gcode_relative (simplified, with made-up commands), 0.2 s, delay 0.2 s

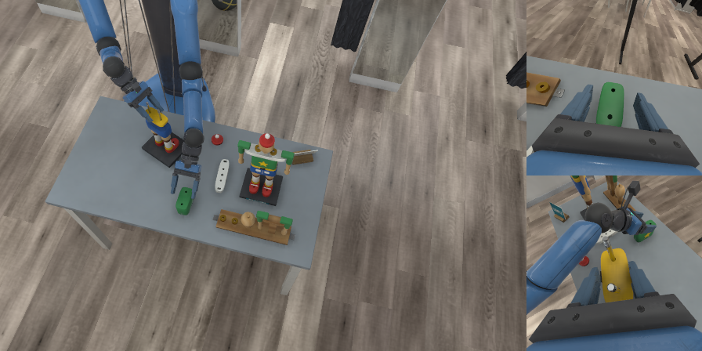R 532 226 263, 27 67 -70, 93 -37 0, 51. L 757 399 99, 83 2 -56, 2 -100 -1, 74. Base. Camera 1364 791 1637, -44 -6 -89, -24 97 5

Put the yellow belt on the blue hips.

T1 G91 G1 X-0.9 Y0.2 Z-9.2 A0.0 B0.0 C0.0 S41.5
